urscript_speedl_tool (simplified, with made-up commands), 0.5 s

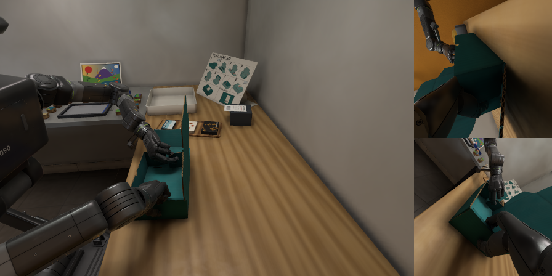R -142 497 441, 27 94 20, -8 -18 98, 11, tips 15 38 123, 23 64 125, 6 64 124, -10 42 57, -22 41 53. L -125 493 681, 88 47 0, 0 -1 100, 0, tips 14 -39 124, 23 -51 125, 8 -51 125, -11 -43 56, -22 -42 51. Base. Camera 539, 0 51 86, 100 1 0

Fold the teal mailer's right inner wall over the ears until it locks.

right: speedl(in_tool([0.000, 0.000, 0.000, 0.00, 0.00, 0.00]), a=5)
right: rq_move(234)
right: set_thumb([0.000, 0.000, 0.000])
right: set_index([0.000, 0.000, 0.000])
right: set_middle([0.000, 0.000, 0.000])
right: set_ring([0.000, 0.000, 0.000])
right: set_little([0.000, 0.000, 0.000])
left: speedl(in_tool([0.000, 0.000, 0.000, 0.00, 0.00, 0.00]), a=5)
left: rq_move(254)
left: set_thumb([0.000, 0.000, 0.000])
left: set_index([0.005, -0.015, 0.010])
left: set_middle([0.000, -0.002, 0.002])
left: set_ring([0.000, 0.000, 0.000])
left: set_little([0.000, 0.000, 0.000])
set_base([0.000, 0.000, 0.000])
